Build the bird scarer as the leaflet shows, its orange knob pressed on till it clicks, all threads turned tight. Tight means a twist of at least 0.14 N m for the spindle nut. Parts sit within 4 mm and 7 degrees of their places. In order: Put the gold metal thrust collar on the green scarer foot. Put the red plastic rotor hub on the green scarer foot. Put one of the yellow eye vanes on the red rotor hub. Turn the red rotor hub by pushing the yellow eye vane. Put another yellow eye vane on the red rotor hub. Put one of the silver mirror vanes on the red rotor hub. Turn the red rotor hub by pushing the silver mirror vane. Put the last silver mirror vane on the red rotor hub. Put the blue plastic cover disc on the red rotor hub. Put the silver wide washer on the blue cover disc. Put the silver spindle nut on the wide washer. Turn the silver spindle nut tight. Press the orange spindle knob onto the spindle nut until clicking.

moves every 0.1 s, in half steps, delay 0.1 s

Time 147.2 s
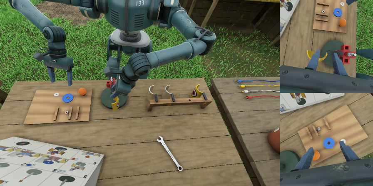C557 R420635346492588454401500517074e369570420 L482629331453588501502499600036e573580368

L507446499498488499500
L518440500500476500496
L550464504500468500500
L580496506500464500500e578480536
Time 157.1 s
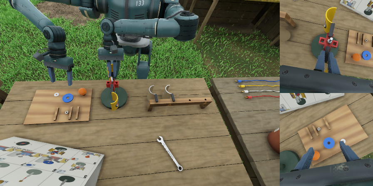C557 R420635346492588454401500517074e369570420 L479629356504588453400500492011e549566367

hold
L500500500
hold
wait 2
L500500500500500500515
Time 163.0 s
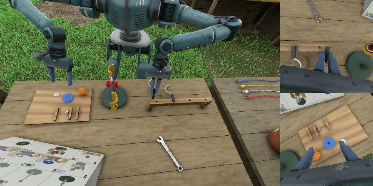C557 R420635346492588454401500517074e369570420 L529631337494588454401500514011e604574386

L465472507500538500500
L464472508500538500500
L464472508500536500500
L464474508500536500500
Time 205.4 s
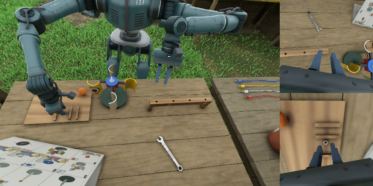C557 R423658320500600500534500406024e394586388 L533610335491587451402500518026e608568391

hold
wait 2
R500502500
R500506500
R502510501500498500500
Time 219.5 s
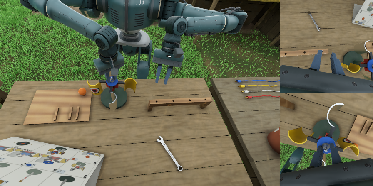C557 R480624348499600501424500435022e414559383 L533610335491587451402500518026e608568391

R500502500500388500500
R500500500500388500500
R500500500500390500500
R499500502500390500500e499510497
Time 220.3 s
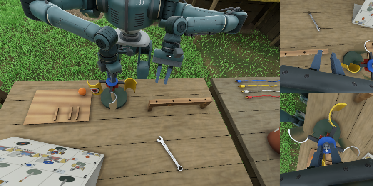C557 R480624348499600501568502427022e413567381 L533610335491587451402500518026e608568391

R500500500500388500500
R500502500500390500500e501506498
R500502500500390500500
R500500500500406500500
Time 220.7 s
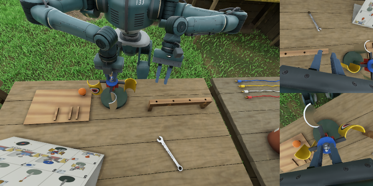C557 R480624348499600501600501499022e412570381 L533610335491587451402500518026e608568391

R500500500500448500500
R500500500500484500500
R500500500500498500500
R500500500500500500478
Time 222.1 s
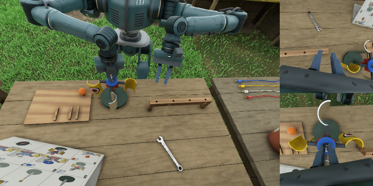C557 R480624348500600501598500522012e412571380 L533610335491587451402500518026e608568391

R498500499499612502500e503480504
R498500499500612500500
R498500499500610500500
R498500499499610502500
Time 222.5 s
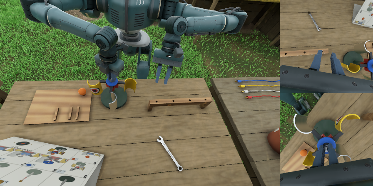C557 R480625348500600501583501444012e412568381 L533610335491587451402500518026e608568391

R498500499499610502500
R498500499500610500500
R498498499500610500500e504478505
R498498499499612502500
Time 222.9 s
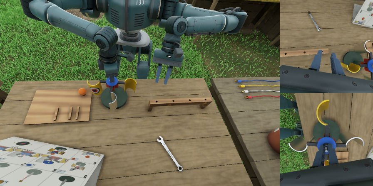C557 R480625348500600501518501402012e413566381 L533610335491587451402500518026e608568391

R498498499499612502500
R498498499500610500500
R498498499500610500500
R498498499500610500500e508476506
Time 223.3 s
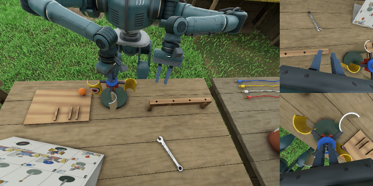C557 R480625348500600501441501419012e413562382 L533610335491587451402500518026e608568391

R498498499500610500500
R498498499501610503500
R498498499502612501500
R498498499500612500500
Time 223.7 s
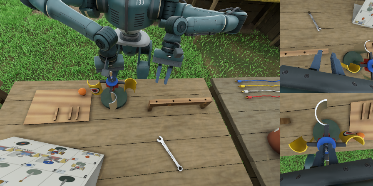C557 R480625348499600501401500486012e415558384 L533610335491587451402500518026e608568391

R498498499499610502500
R499498497499610502500e513470509
R499496497499610502500
R499496497499610502500
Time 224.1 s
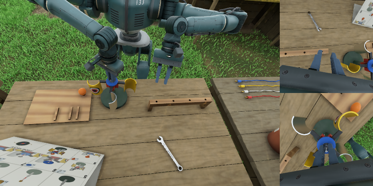C557 R480625349499600501421499562012e417553385 L533610335491587451402500518026e608568391

R499496497500610500500
R499496497500610500500
R499496497499604502500
R499496497497566501500
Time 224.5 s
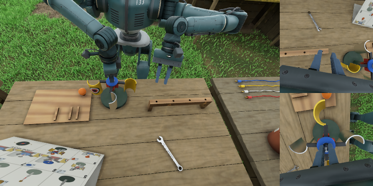C557 R480625349499600502489498599012e419548387 L533610335491587451402500518026e608568391

R499496497498526499500
hold
hold
hold
R499496497500498500510
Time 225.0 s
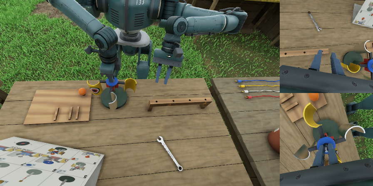C557 R480625349499600501510499600012e421546388 L533610335491587451402500518026e608568391

hold
hold
hold
R502500501500476500500
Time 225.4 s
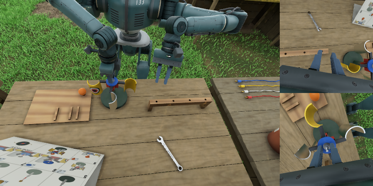C557 R480625348499600501509499600022e421546388 L533610335491587451402500518026e608568391

R500500500500434500500
R500502500500402500500
R500500500500390500500
R502500501499390502500e490518493
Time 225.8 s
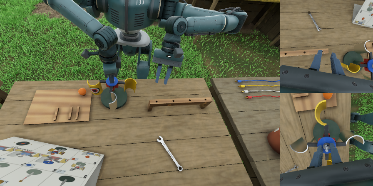C557 R480625348500600501469499595022e419549386 L533610335491587451402500518026e608568391

R500500500500390500500
R500500500500390500500
R499502502500390500500
R500502500500388500500
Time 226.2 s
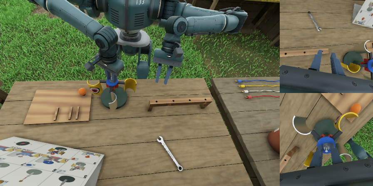C557 R480625348499600501410499543022e416554385 L533610335491587451402500518026e608568391

R500500500500388500500
R500500500500390500500e493516496
R500500500500390500500
R500502500500390500500
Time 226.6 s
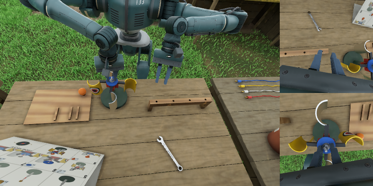C557 R480625348499600501406499465022e415558383 L533610335491587451402500518026e608568391

R500502500500390500500
R501500503500390500500
R499500502502390501500
R500500500502390501500e496512498
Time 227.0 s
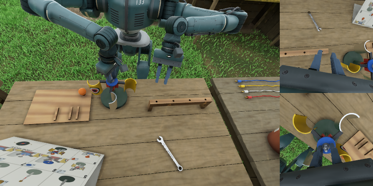C557 R480625348499600500460500408022e413563382 L533610335491587451402500518026e608568391

R500500500501388498500
R500500500501388498500
R500502500500390500500
R500500500500390500500
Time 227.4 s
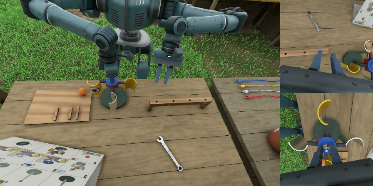C557 R480625349500600501539501408022e413566381 L533610335491587451402500518026e608568391

R500500500500390500500
R500500500500390500500e501506498
R500500500500390500500
R502500501500388500500
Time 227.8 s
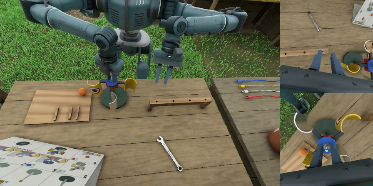C557 R480625348499600501593501464022e412569381 L533610335491587451402500518026e608568391

R500502500502388501500
R500500500502414501500
R500500500500456500500
hold
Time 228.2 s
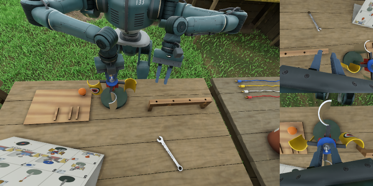C557 R480625348499600501593501537022e412571380 L533610335491587451402500518026e608568391

hold
R500500500500502500478
hold
hold
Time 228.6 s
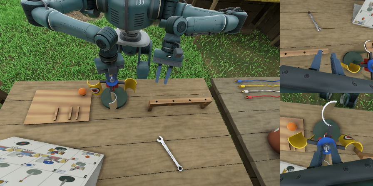C557 R480625348499600501591501542020e412572380 L533610335491587451402500518026e608568391

hold
hold
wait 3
R500500500500544500500
R500500500500590500500
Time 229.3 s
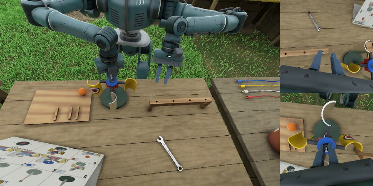C557 R480625348499600501591501542012e412572380 L533610335491587451402500518026e608568391

R500500500500608500500e501484503
R498500499500610500500
R498500499500610500500
R498500499500610500500
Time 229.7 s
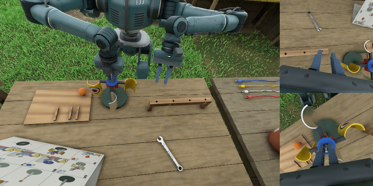C557 R480625348499600501596501473012e412569381 L533610335491587451402500518026e608568391

R498500499499610502500
R498500499499610502500e504480505
R498500499500610500500
R498500499500612500500
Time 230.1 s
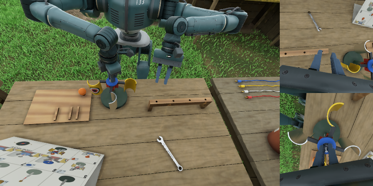C557 R480625348500600501547501412012e413566381 L533611335491587451402500518026e608568391

R498500499499612502500
R498500499499610502500
R498498499500610500500e504478505
R498498499500610500500
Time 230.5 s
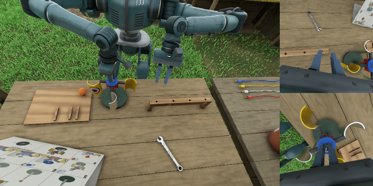C557 R480625348500600501469501405012e413564382 L533610335491587451402500518026e608568391

R498498499499610502500
R498498499499610502500
R498498499500610500500
R498498499500610500500e510474507
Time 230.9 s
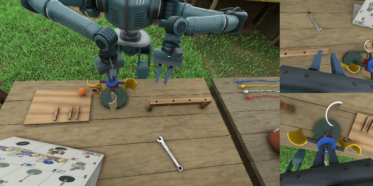C557 R480625348500600501410500456012e414560383 L533610335491587451402500518026e608568391

R500498500500612500500
R500498500500612500500
R500498500500610500500
R500498500500610500500
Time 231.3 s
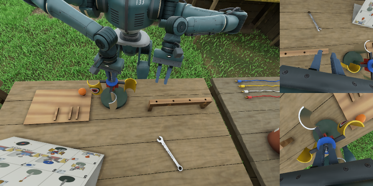C557 R480625348500600501406499535012e416555384 L533610335491587451402500518026e608568391

R500498500500610500500
R501496498500610500500e517470511
R501496498500610500500
R501496498500604500500
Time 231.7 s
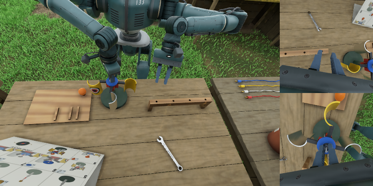C557 R480625349499600501460499592012e418550386 L533610335491587451402500518026e608568391

R501496498500566500500
hold
R501496498500504500500
hold
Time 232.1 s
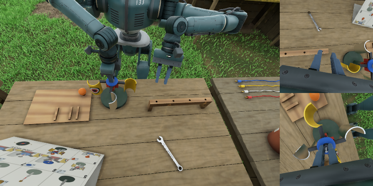C557 R480625349499600501508499600012e421547387 L533610335491587451402500518026e608568391

hold
R501496498500498500510
hold
hold
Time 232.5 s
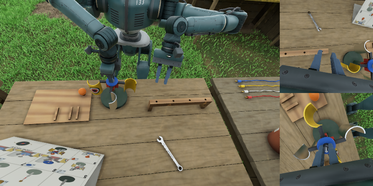C557 R480625348499600501509499600018e421546387 L533610335491587451402500518026e608568391

hold
R500502500500492500500
R500502500500456500500
R499500502500414500500
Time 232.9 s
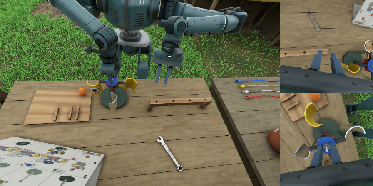C557 R480625348499600501507499600022e421547387 L533610335491587451402500518026e608568391

R499500502500394500500
R500502500500390500500
R500502500500390500500
R498500499500390500500
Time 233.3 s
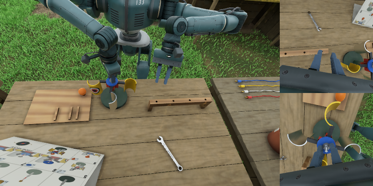C557 R480625349499600501441499581022e418552385 L533610335491587451402500518026e608568391

R499500502500390500500
R500500500500390500500e494516495
R500500500500390500500
R500500500500390500500
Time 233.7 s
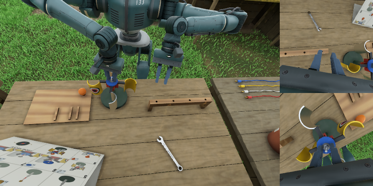C557 R480625349499600501401499514022e415556384 L533610335491587451402500518026e608568391

R500502500500388500500
R500502500500388500500
R500500500500390500500
R500500500500390500500
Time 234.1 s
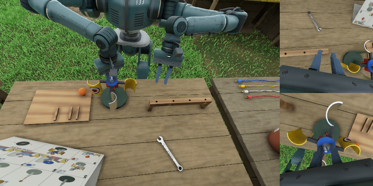C557 R480625348499600501422500438022e414561383 L533610335491587451402500518026e608568391

R500500500500390500500e496512498
R500502500500390500500
R500500500500390500500
R499500502502390501500
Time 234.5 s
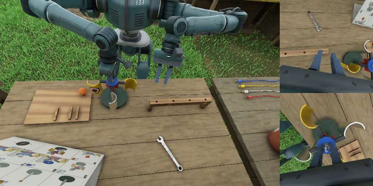C557 R480625348499600500490500400022e413564382 L533611335491587451402500518026e608568391

R500500500503388499500
R500500500501388498500
R500500500501390498500e499510497
R500500500500390500500
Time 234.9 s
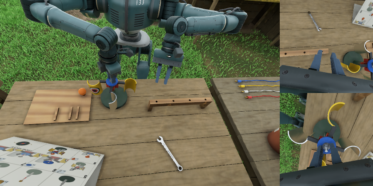C557 R480625348499600501565501424022e412568381 L533610335491587451402500518026e608568391

R502500501500390500500
R502502501500390500500
R500502500500390500500
R498500499500396500500
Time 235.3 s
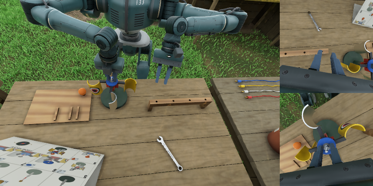C557 R480625348499600501600501494022e412571380 L533610335491587451402500518026e608568391

R500500500500434500500
R500500500500474500500e499492502
hold
R500498500500500500478
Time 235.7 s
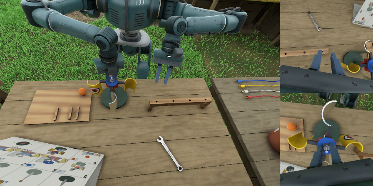C557 R480625348499600501590500543022e412572380 L533610335491587451402500518026e608568391

hold
R500500500
hold
hold
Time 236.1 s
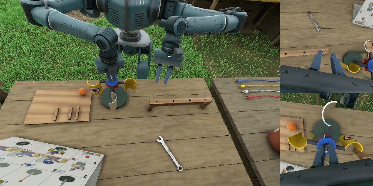C557 R480625348499600501590500543012e412571380 L533610335491587451402500518026e608568391

hold
R500500500500546500500
R500500500500590500500
R500500500499610502500
R498500499499610502500
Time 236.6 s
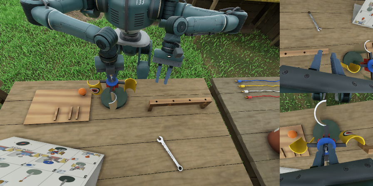C557 R480625349499600501599500513012e412571380 L533610335491587451402500518026e608568391

R498500499499610502500
R498500499499610502500
R498500499499612502500e503482504
R498500499499612502500
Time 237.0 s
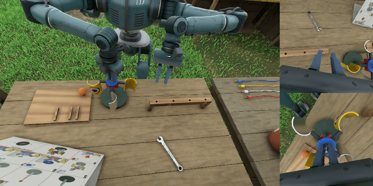C557 R480625348499600501578501438012e413569381 L533610335491587451402500518026e608568391

R498500499499610502500
R498500499499610502500
R497500501499612502500e502480505
R497500501499612502500
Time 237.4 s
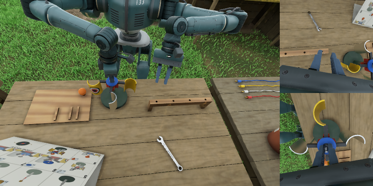C557 R480625348500600501509501400012e413566381 L533610335491587451402500518026e608568391

R497500501500610500500
R497500501500610500500
R497500501500610500500e506478505
R497500501502610501500
